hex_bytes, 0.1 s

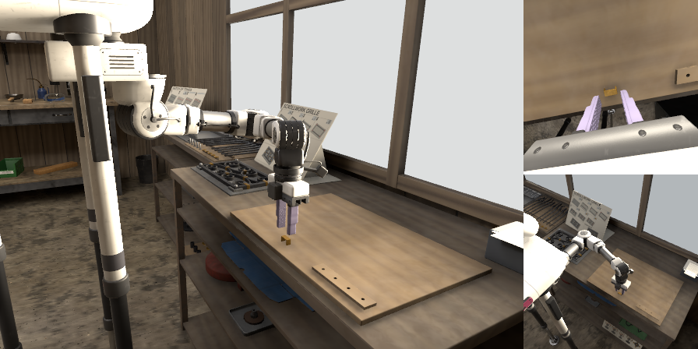R 64 376 842, 0 100 0, 49 0 -87, 36. Base. Camera 434, 0 28 96, 100 -1 0

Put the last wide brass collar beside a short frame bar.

7FF80284E800800800ACA800800800
